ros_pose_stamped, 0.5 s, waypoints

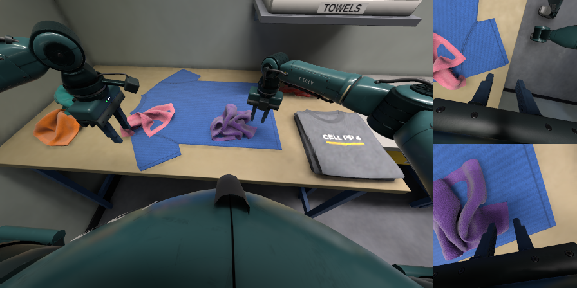R 576 -128 881, 1 3 -100, -23 -97 -3, 31. L 371 283 993, 0 0 -100, -100 0 0, 41. Base. Head 4 52. Camera 104 5 1305, 61 4 -79, 7 -100 0
right_pose: {position: {x: 0.5756, y: -0.1281, z: 0.8807}, orientation: {x: -0.993, y: 0.114, z: -0.002, w: 0.014}}
right_gripper: {position: 0.0313}
left_pose: {position: {x: 0.3709, y: 0.2833, z: 0.9934}, orientation: {x: 0.707, y: -0.707, z: 0.002, w: 0.000}}
left_gripper: {position: 0.0412}
base: {forward: 0.0000, left: 0.0000, turn_left: 0.000}
head: {pan: 0.069, tilt: 0.907}

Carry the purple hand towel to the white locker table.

right_pose: {position: {x: 0.5860, y: -0.1335, z: 0.8711}, orientation: {x: -0.994, y: -0.109, z: 0.001, w: 0.020}}
base: {forward: 0.0000, left: -0.0001, turn_left: 0.000}
head: {pan: 0.067, tilt: 0.907}
